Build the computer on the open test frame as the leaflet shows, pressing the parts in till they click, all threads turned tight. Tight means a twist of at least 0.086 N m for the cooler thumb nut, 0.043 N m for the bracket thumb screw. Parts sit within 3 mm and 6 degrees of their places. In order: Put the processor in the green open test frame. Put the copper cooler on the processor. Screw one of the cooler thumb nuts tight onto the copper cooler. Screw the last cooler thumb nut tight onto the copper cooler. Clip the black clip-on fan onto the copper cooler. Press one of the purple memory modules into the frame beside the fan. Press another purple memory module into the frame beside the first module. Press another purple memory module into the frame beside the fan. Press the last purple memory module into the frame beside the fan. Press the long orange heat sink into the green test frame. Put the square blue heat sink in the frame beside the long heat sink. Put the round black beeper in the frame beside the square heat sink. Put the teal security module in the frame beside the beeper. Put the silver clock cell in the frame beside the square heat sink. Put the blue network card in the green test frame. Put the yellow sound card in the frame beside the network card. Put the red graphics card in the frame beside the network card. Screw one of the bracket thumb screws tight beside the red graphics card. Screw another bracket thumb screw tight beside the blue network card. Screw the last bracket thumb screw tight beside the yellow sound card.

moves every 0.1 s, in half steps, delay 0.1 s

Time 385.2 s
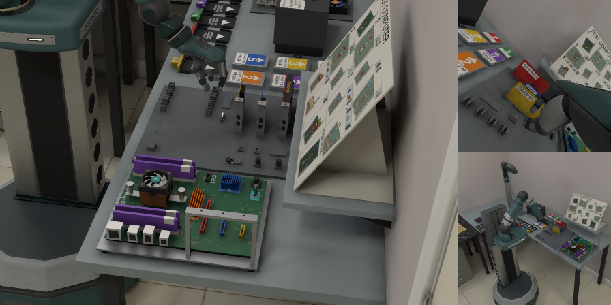C537 R493739632512599489597486479005t515533624i515561625m507543574e417614652

R528564496t500500501i500500501
R518554497500500500500t500502500i500498500
R508538498t501506498i501494498m501500497
R502526499t500499500i499500500m501500500
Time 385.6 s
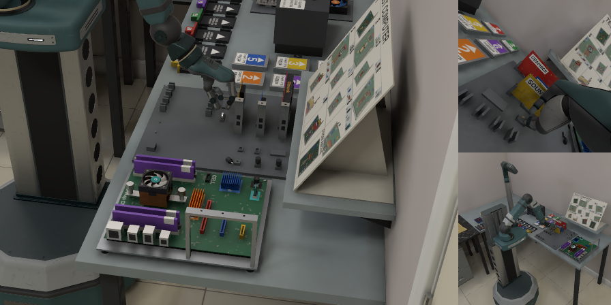C537 R499753631512599490597486480000t515536624i516558625m506543574e428626650

R500514500i499502501
hold
hold
hold
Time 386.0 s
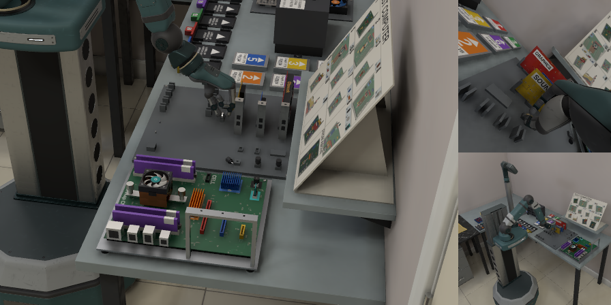C537 R499756631512599490597486480002t515534624i516559626m507543574e429627649

Rt500505500i501494500
hold
Rt500505500i501494500
Rt500505500i501495499
Rt500502499
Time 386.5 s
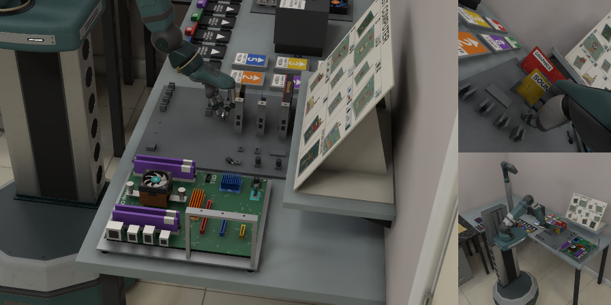C537 R499756631512599490597486480000t515538625i516554626m507543574e429627649

Rt500506497i501493497m500500498
Rt501508497i501492497m500500497
Ri501492497m500500497
Rm500500497
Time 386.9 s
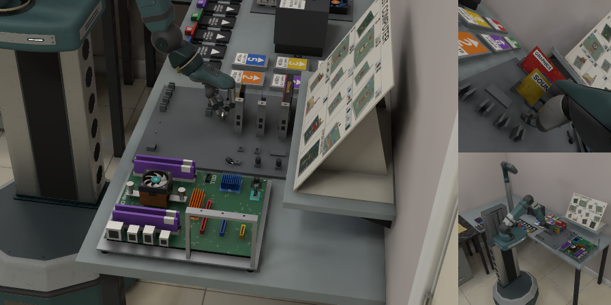C537 R499756631512599490597486480000t515539624i517553625m507543572e429627649

R500494500m500500497
R500482500m500500497
R495462512502500499500
R489442534506500500500m500500497
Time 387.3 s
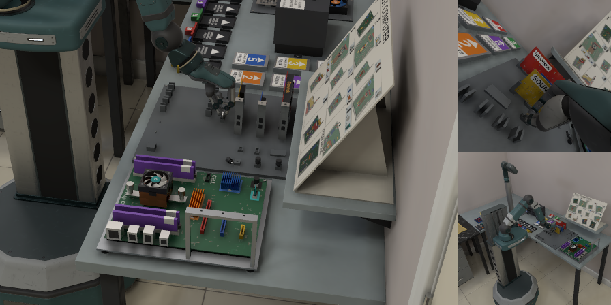C537 R499754631512599490597486480000t515539624i516553625m507543569e428626649

R487432548509500502500
R488434550509500503500m500500497
R489448541507500504500
R493464531507500502500m500501498
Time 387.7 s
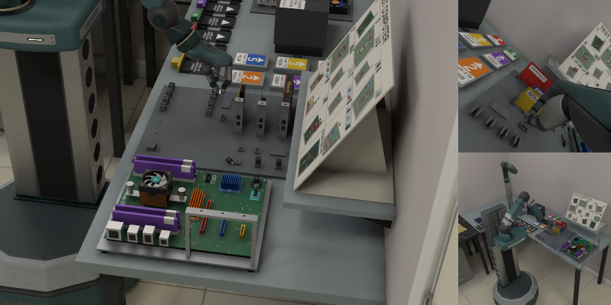C537 R496742639511599495597488479000t515539624i516553625m507544565e420616655

R496480520
hold
R501498504
hold
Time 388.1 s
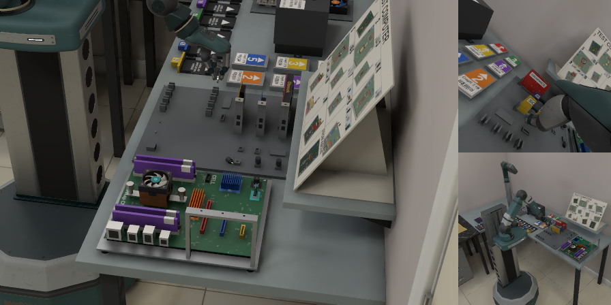C537 R495737644510599498597489478000t515539624i516553625m507545564e416612657

hold
B503500500
B511500500
B522500500
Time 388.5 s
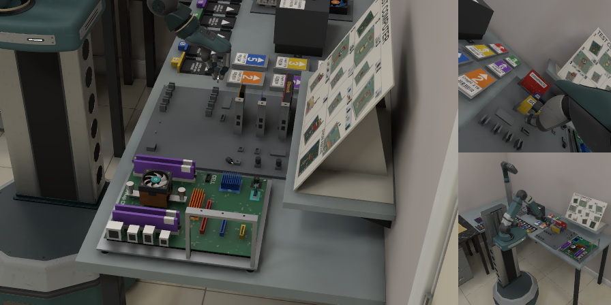C537 R495736643510599498597489479000t515539624i516553625m507545564e416612656

B534500500
B545500500
B555500500
B561500500
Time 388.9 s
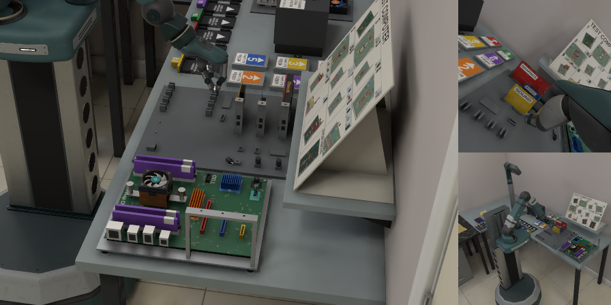C537 R493736625510599498597489479000t515539624i516553625m507545564e414612639

B566500500
B568500500
B569500500
B567500500
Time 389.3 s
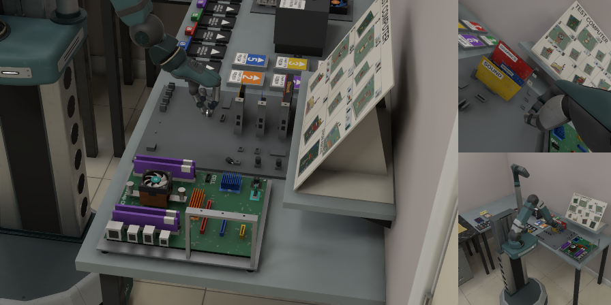C537 R489736601510599498597489479000t515539624i516553625m507545564e410612618

B563500500
B557500500
B548500500
B538500500
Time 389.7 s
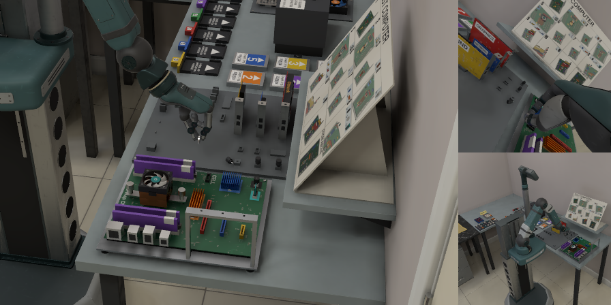C537 R485736576510599498597489479000t515539624i516553625m507545564e406612592

B526500500
B515500500
hold
hold
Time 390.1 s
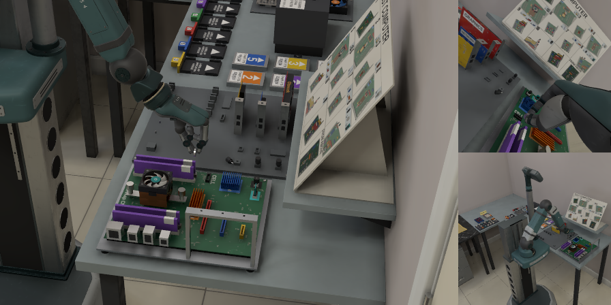C537 R484737566510599498597489479000t515539624i516553625m507545564e405612580

hold
hold
hold
hold
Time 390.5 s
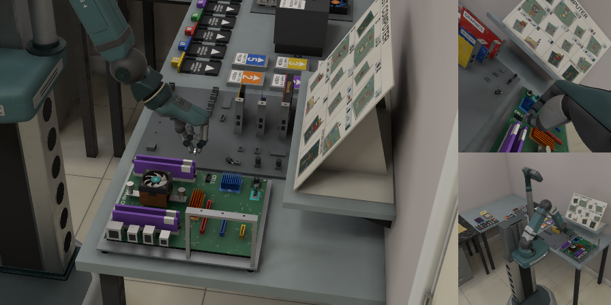C537 R484736567510599498597489479000t515539624i516553625m507545564e405612580

hold
R517520495501500504500
R533542492502500508500
R539556490500500508500
R533554492500500506500
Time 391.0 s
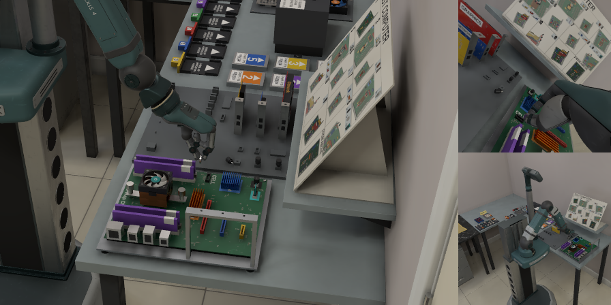C537 R488742566507600499597493478000t515539624i516553625m507545564e408615579

R519542494501500504500
R506526498
R500512500
hold
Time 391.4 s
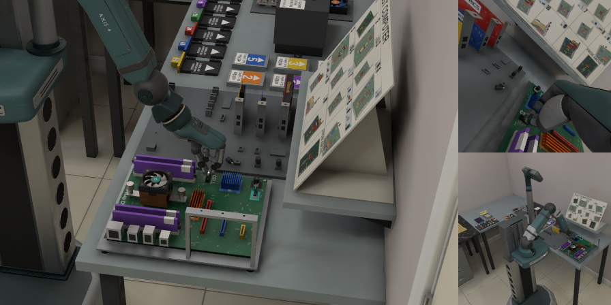C537 R491750565504600499598496478000t515539624i516553625m507545564e415623578

hold
R498504501t502516494i503485494m500500501
R496504499t504527487i505474487
R496506499t505534482i506467481
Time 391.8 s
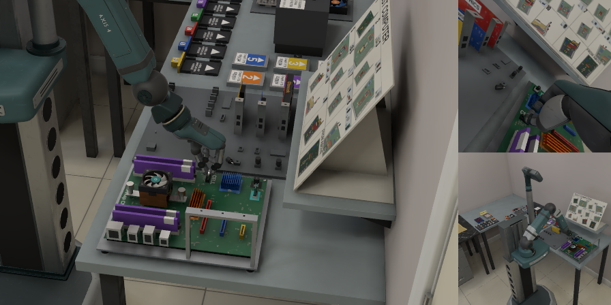C537 R491750565504600499598495478000t516541624i518552626m507545564e415623578

R496506501i506467480m500500499
R494508502t505532483
R494512500
R494516500
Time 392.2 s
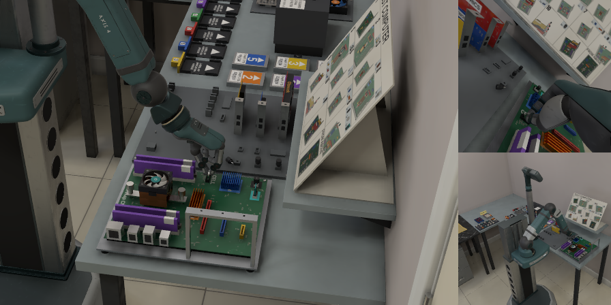C537 R491750565505600499598495478000t515542623i517552625m507545564e415623578

R494520500
hold
hold
hold
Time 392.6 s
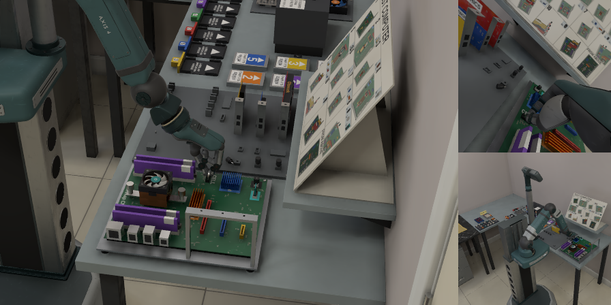C537 R491751565505600499597494478000t515542623i516553625m507545563e416624578

R494512500t504525488i506472485m500501499
R494510500t502519491i504477489
R494508500t502516494i503481492
R494506500t502513495i503484493
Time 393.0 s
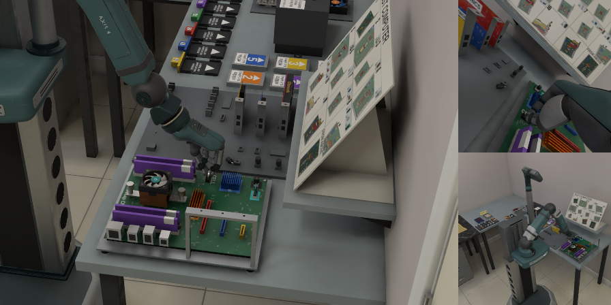C537 R491751565505600499597495478000t515542623i518553626m507545563e416624578

Rt501511496i501486494
R496504501t500509497i499487495
Rt499508497i498488495
Rt500507498
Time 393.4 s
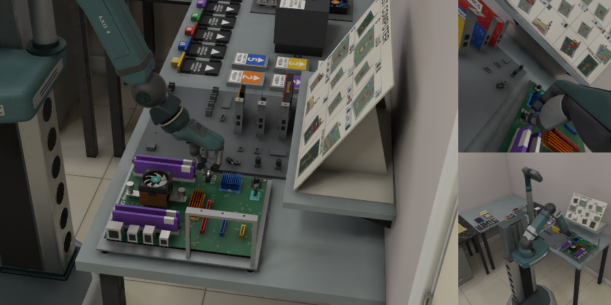C537 R491751565505600499598495478000t515541623i517554626m507546563e416624578

Rt501507498i501489496
Ri502490497
Rt502507498
Ri501491497
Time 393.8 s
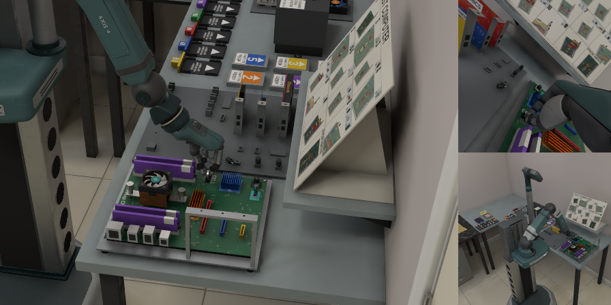C537 R491751565505600499598495478000t515540624i517553626m507546563e416624578

Rt502510496i502488495m500499501
R498506499t503521491i504477489m500499502
R498508499t505532483i507467481
R496512499t505533483i507466480m499500500
R495516497m500500499
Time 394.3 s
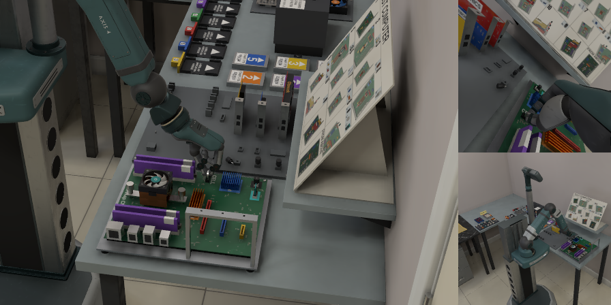C537 R491751565505600499598495478000t515541623i517552625m506545564e416624578

R495520497t505532483i507467480
R495524497
hold
hold
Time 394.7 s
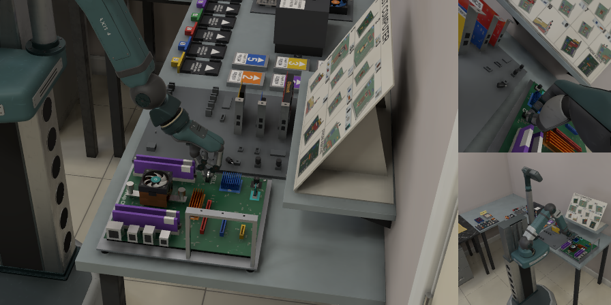C537 R491752565505600499597495478000t515541623i517552625m507545563e416625578

hold
R495510497t503525488i505474486
R496504499t501509497i501491497
R498502499t500499500i500501500
R498500499t500497500i500503500
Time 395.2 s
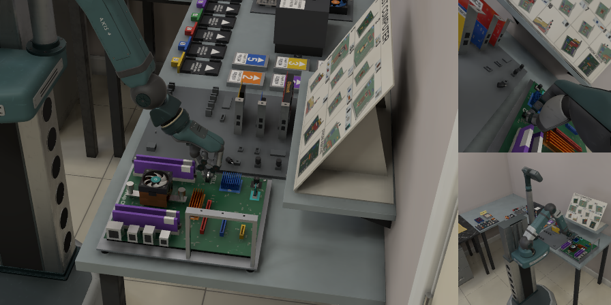C537 R491752565505600499598495478000t515541624i516554626m507545563e416624578

R499498498t500496500i500503500
R498494501
R499476502i500501500
R506456507499498498500t499497500
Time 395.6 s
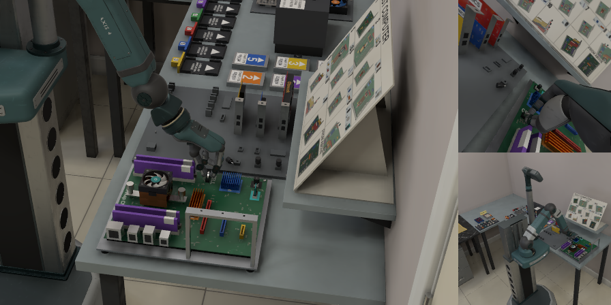C537 R491750565504600499598496478000t515538624i516557626m507545563e415623578

R532438515497496490500t500499500i500501499m500500502
R556432525498494486500i499502500m500499505
R562434527498492486500t500500501m500499504
R555442523498494486500m500497505
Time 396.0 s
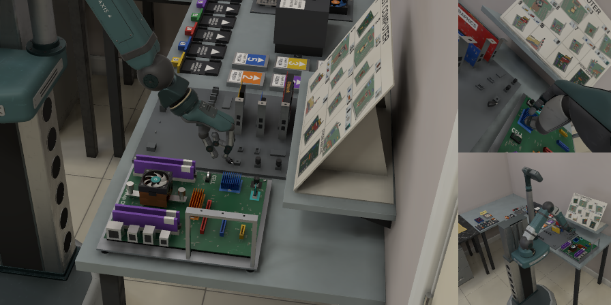C537 R499739568511599498598489481000t515537624i516558625m507544567e412619580

R539458518499496490500t500499501m500498504
R527474513500498494500t500499500
R515486508499498496500m500500502
hold
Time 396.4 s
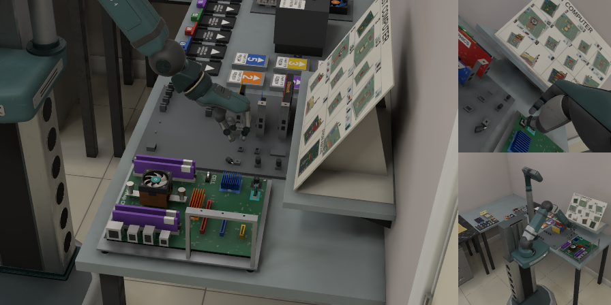C537 R507731571517599498597483484000t515536625i516558626m507541571e411618582

Rm500501502
hold
Rm499502502
Rt500495501i500507501m499501505
Rt500481503i499522503m499502521
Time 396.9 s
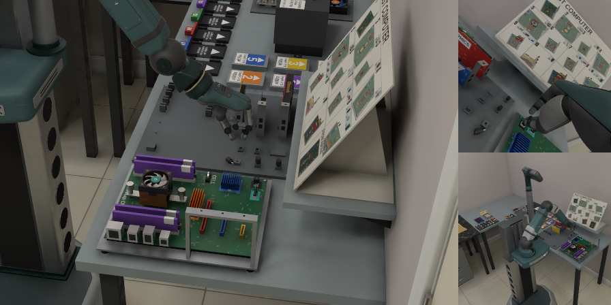C537 R507730572517598497597483485001t515535624i516559626m506543574e411618583

Rt500465501i504536501m498529544
Rt500460497i505537497m498555544
Rt501471496i506525496m501553527
Ri506512497m502537507
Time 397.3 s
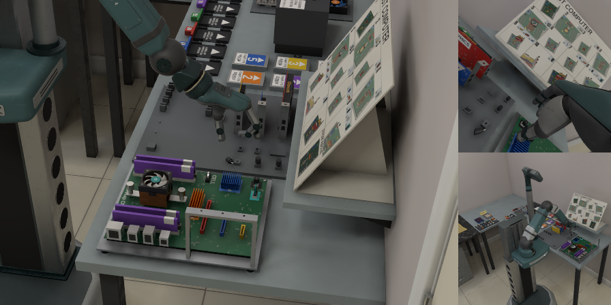C537 R507730572517598497597483485062t515504626i518593627m504569619e411618583

Ri504504499m502516500
hold
Rt500499500
B495500500
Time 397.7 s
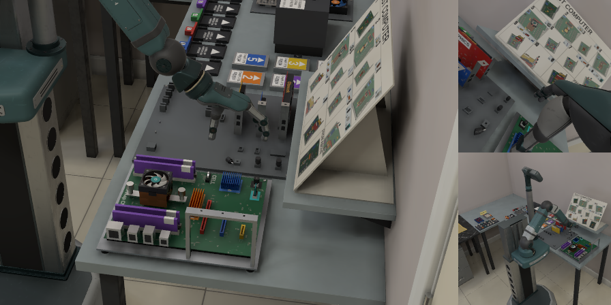C537 R507730572517598497597483485096t516488623i524605624m506605625e411618583

Rm500501500 B485500500
B470500499
B457500499
B446500499
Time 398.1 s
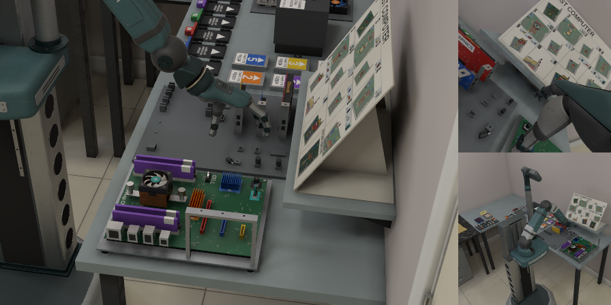C537 R508730577517598498597483485096t516488623i524606624m506606625e412618588

B439500499
B436500499
B436500499
B439500499
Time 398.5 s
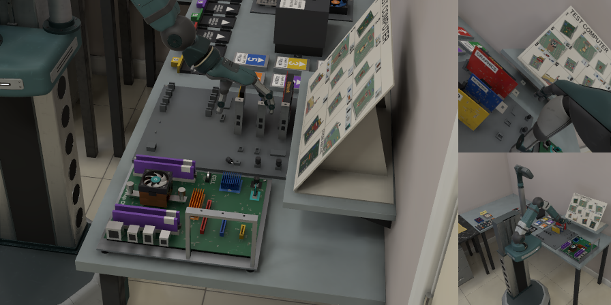C537 R512730604517598497597483485096t516488623i524606624m506606625e417618618

B446500499
B456500499
B469500499
B484500500
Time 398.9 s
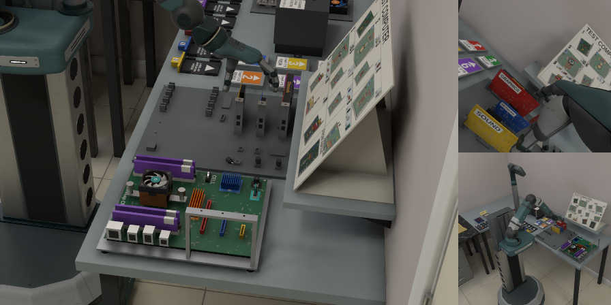C537 R515730623517598497597483484096t516488623i524606624m506606625e419618634

hold
hold
hold
hold
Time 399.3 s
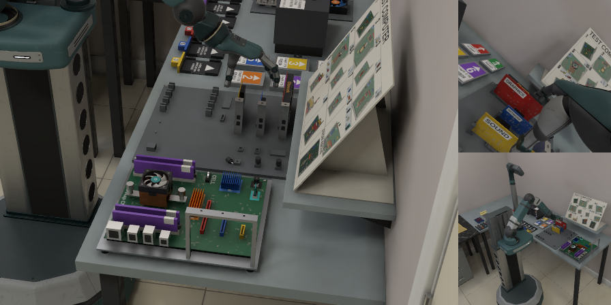C537 R515730626517598497597483484096t516488623i524606624m506606625e420618638

hold
hold
R502502499t499508501i500493501m500493500
R504504501t499513501i500488501m500488500
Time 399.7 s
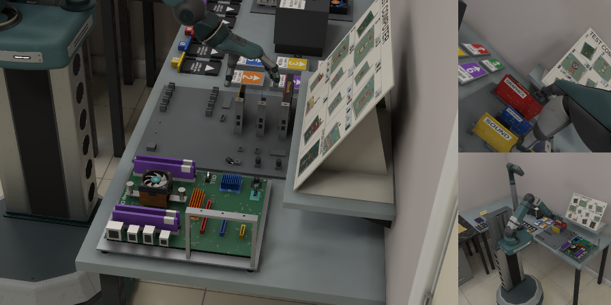C537 R515730627517598497597483484096t516488623i524606624m506606625e420618638

R506506500t500514501i500487500m500488500
R506506500i500489500m500488500
R506506500i500489500m500488500
R506506500i500488500m500488500
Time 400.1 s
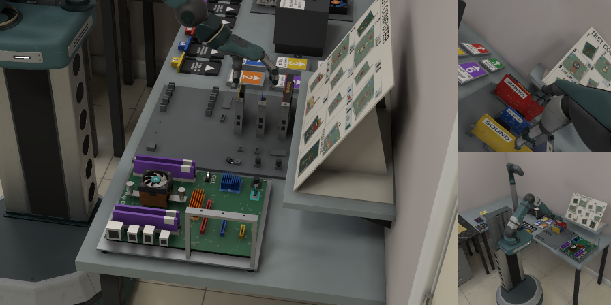C537 R517732627517598497597483484070t515504626i524589625m506590625e421619638

R506506500t500503498i500489500m500488500
R506504500t500509500i500488500m500488500
R506504500500500500500t500511500i500488500m500488500
R506506500t500511500i500489500m500488500
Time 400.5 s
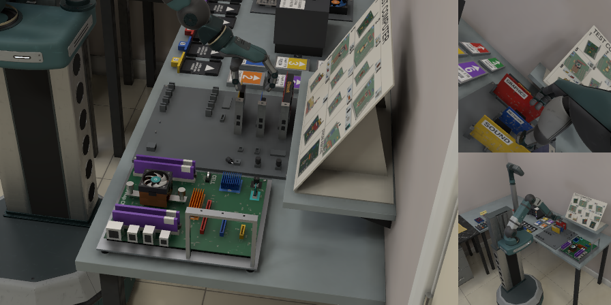C537 R518733627517598497597483484054t515508624i524576626m506577625e422620638

R506506500t500510500i500494500m500495500
R506506500t500511500i500497500m500496500
R506506500t500511500
R506506500t500503499i500497499m500496499
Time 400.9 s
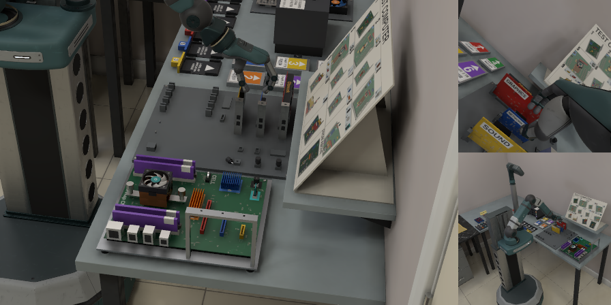C537 R519734627517598497597483485028t515523625i524565626m506566626e424622638

R506506500t500504500i500499500m500499500
R506508500t500505499i500498499m500498499
R511524501t500503500i500501500m500501500
R515542500
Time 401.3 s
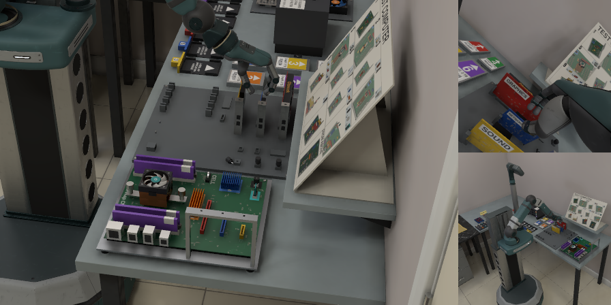C537 R521736627517598497597483485021t516528624i524564625m506564625e425623638

R513546500
R504536501
R500518500
hold
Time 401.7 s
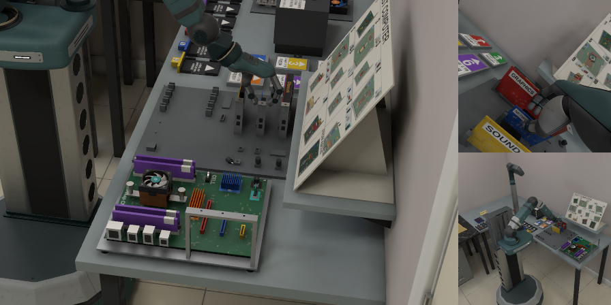C537 R523744627517599498597483485021t516529624i524564625m506565625e430630637

hold
hold
Rt500504500i500496500m500496500
hold
Rt499504500i500496500m500495500
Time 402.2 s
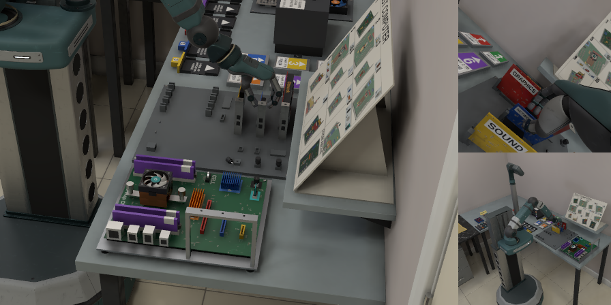C537 R523745627517598498597483485017t516531624i524563625m506563625e430630637

Rt499504500i500496500m500495500
Rt500504500i500496500m500495500
Rt500499500i500495500m501500500
Rt500504499i499499500m500499499
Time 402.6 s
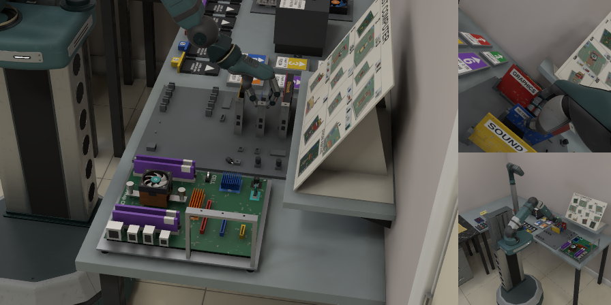C537 R523744627517598498597483485011t515533625i524559625m506559626e430630637

Rt501510497i499497499m500496498
Rt502516494i499495497m499493497
Rt502516495i499493497
Rt501515495m499492497
